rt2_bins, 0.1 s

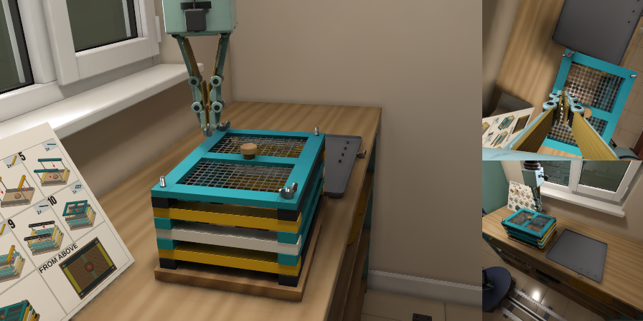R 730 -84 241, 1 -1 -100, -75 -66 0, 2. Base. Camera 31 433 492, 71 -60 -37, -66 -75 -5

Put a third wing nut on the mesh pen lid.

0 125 144 128 128 128 142 255 128 128 128
